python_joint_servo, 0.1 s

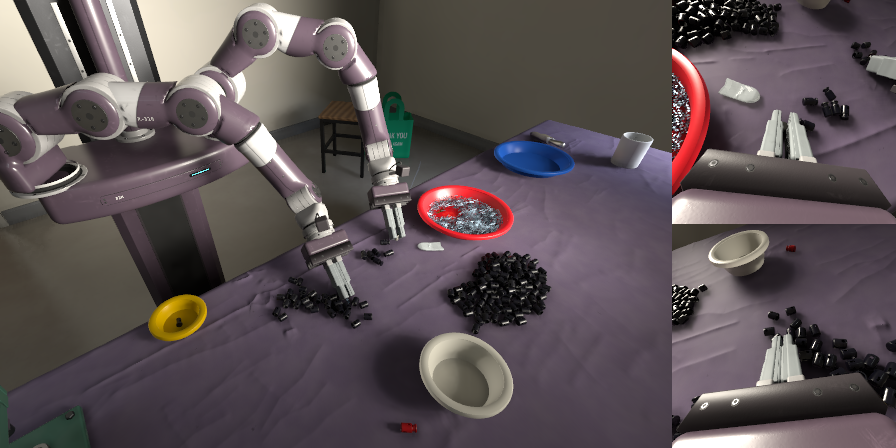R joints -56 79 1 68 92 -48 140, 515 192 769, 81 -14 -58, -18 -98 -1, 3. L joints 51 44 43 77 -91 -48 -159, 452 411 770, 68 -33 -65, -44 -90 0, 11. Torso joints 658. Camera 884 -120 1313, -62 49 -61, 63 78 -2
right.servo_j([-0.981, 1.370, 0.019, 1.182, 1.610, -0.843, 2.443])
right.gripper.move(0.003)
left.servo_j([0.888, 0.771, 0.754, 1.337, -1.589, -0.831, -2.767])
left.gripper.move(0.011)
torso.move(0.658)

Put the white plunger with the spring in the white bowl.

right.servo_j([-0.982, 1.335, 0.021, 1.208, 1.611, -0.847, 2.433])
right.gripper.move(0.000)
left.servo_j([0.887, 0.714, 0.748, 1.384, -1.606, -0.832, -2.732])
left.gripper.move(0.000)
